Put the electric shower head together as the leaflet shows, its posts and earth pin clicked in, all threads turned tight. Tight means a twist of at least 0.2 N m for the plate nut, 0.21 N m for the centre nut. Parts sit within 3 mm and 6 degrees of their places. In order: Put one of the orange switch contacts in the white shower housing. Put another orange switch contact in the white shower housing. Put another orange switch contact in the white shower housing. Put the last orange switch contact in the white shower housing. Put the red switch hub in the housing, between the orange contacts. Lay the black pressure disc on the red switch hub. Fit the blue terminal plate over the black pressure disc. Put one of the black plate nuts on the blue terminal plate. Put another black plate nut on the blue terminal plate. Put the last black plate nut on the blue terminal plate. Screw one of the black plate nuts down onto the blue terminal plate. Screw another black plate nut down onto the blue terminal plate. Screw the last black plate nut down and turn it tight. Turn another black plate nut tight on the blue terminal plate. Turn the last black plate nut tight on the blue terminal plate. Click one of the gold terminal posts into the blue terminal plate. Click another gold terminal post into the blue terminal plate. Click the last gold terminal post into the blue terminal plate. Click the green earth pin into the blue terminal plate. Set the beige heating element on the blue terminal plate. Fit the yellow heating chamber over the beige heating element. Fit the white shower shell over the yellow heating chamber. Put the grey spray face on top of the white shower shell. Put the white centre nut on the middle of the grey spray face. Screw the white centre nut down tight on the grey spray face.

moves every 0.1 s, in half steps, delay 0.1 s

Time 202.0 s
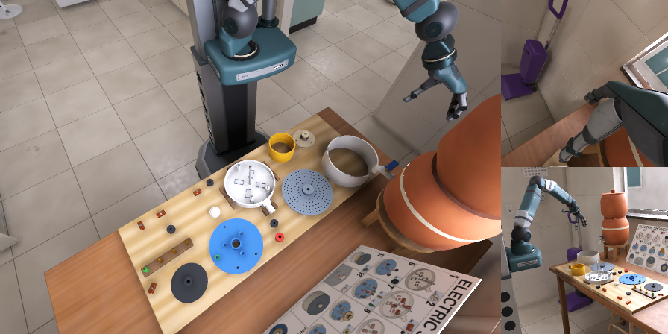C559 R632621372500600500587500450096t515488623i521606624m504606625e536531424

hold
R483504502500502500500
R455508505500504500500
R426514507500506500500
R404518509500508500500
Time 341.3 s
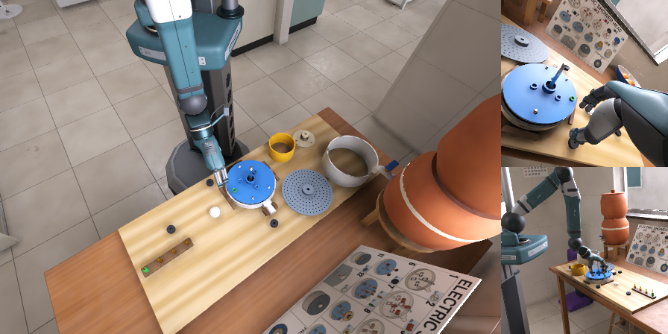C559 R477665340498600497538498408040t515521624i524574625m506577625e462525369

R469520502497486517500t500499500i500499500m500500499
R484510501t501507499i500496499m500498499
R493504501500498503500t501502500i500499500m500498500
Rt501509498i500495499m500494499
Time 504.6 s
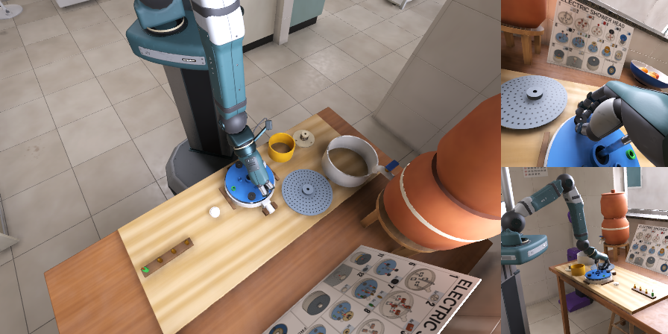C559 R519669333536593505517499401015t508531623i525556623m504565626e482535373

Rt503493500i501511501m500507499
Rt505492501i501514502m501507500
Rt504495501i501515502m502502500
Rt503498501i498509502m501500501
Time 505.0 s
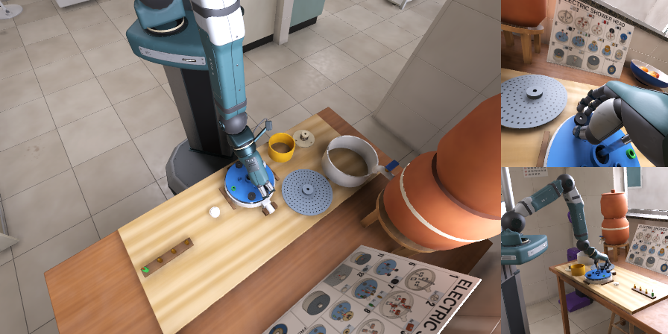C559 R518669333535593506516500401031t513523624i526570625m505570624e482535373

R503500500497486511500i498501501m501500502
R508500500491462531500m501501501
R510500502485442545500t501500500i500497500m501501501
R508500503481434546500m501502501
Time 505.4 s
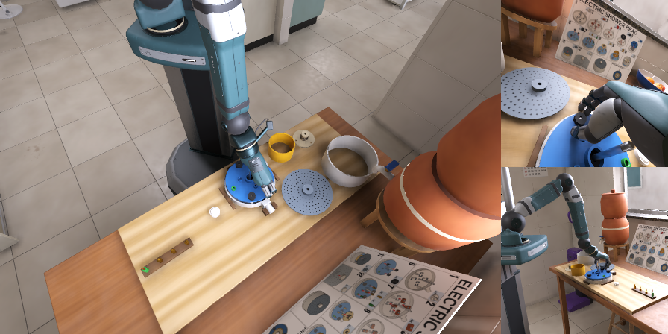C559 R519669333516599506539499408032t514523624i524571626m506570625e482533374

R510498504475432543500
R508498506469432537500
R507500507464432535500m499500499
R504502510460434530500
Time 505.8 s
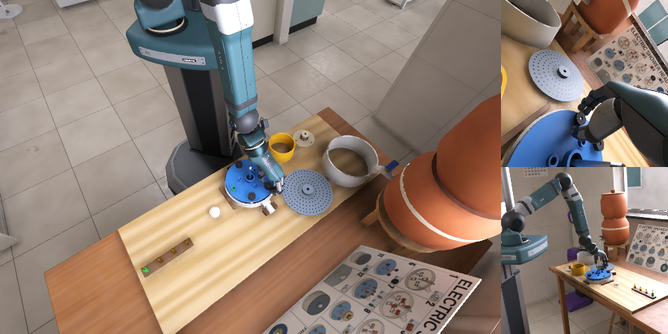C559 R519669333489598484579499438032t515523624i524570626m507571626e484533376

R503502509467450523500
R500502506483474511500
hold
R500500500
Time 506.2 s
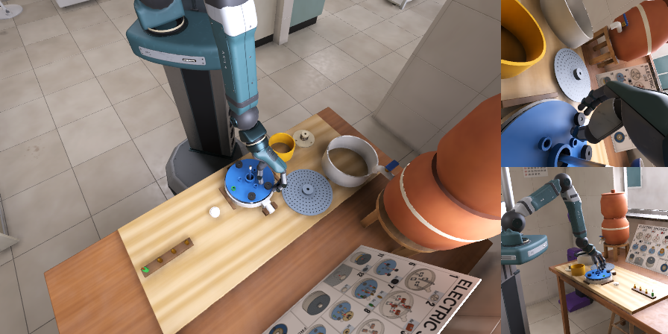C559 R519669334485593466591500458032t515523624i524570626m506571625e486533377

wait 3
R500500497
hold
R500500500500500500500
hold
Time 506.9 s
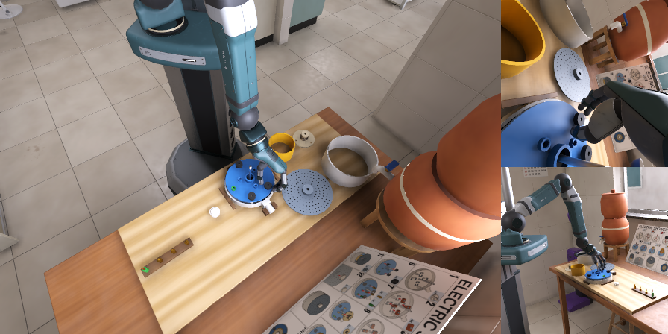C559 R519669333485593467591500458032t515523624i524570626m506571625e486534377

hold
Rt500504500i500494500m500496500
hold
Rt500504500i500494499m500496500
Rt500504500i500494499m500496500
Rt500504500i500495500m500496500
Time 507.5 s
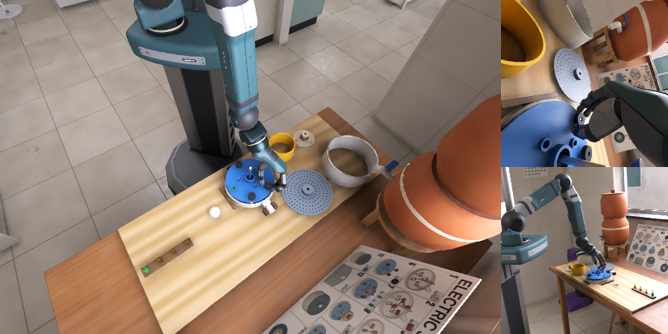C559 R519669333485593467591500458023t515527624i524564625m506566625e486533377

Rt500504500i500498500m500496500
Rt500499500i499502500m500495500
Rt500505499i499497499m500498499
Rt502517495i498490497m500494497
Rt502523492i498487496m500491495
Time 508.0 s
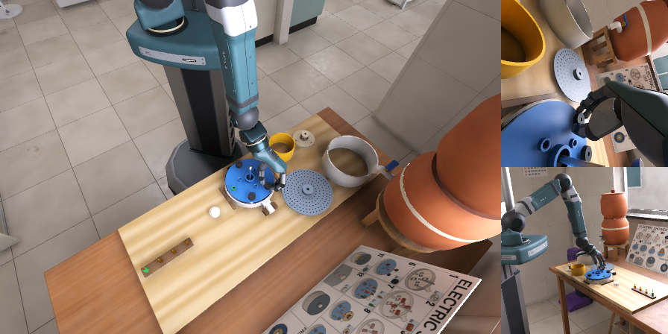C559 R519669333485593467591500458018t515529624i524561625m506563625e486533377

R499500499501504499500m500491496
R499498496513518493500t502521493
R499498493523534486500
R499498493527542482500
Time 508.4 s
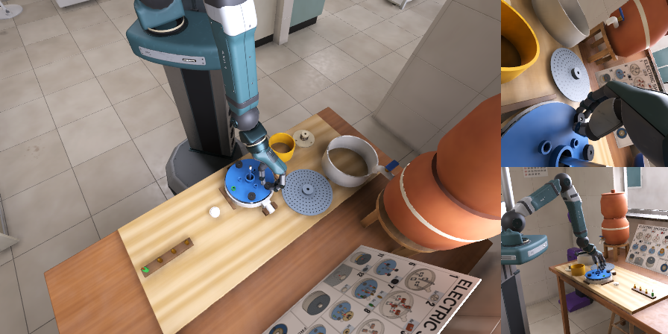C559 R519669333486596477585500447016t514530624i524561625m506562625e485533376

R496498493527544479500t504524491i498488496m499490495
R494498494525546477500t506527490i498487496m499488495
R493498493522546476500t509530488i497486495m499486494
R492498494520546475500i497487495
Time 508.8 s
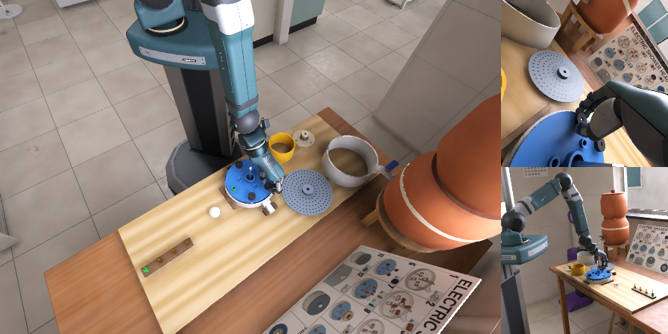C559 R520669333498600498564500423015t511531624i525558625m506563624e483533375

R492500494519546474500m499485494
R490500496515546472500t509529488
R490500496512546469500
R489500497511544468500
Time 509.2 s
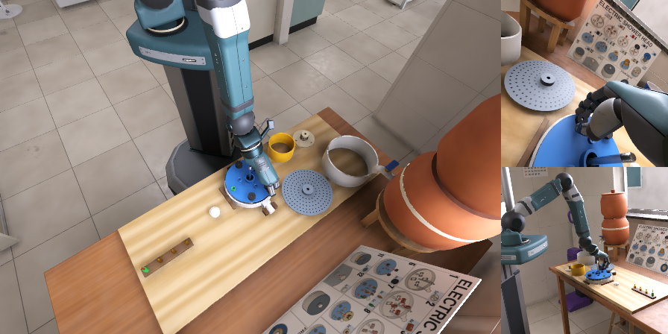C559 R519669333519598507535500406014t509532623i525558625m505564625e482534374

R489500497509540469500t513528489m500484493
R490502498506526480500
Rt516528489
hold
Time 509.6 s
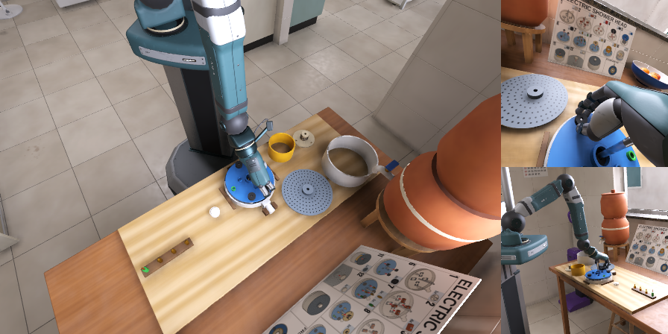C559 R519669333535594506517500401014t508532623i525558625m506564625e482535373

R496502498
Rt517528488i496487494m499483492
hold
Rt514522492i497490496m499487494
Rt505508498i499496499m499495498
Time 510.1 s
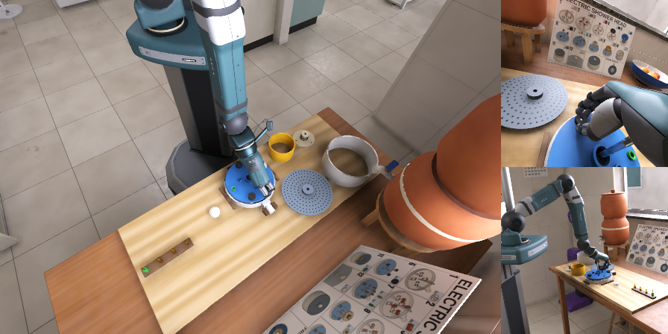C559 R519669333535594506517500401014t508532623i525559625m507564625e482535373

Rt499499500i500501500m500501500
Rt500497500i500503500m500503500
Rt500495500i500505500m500505500
Rt505492501i500511500m500509500
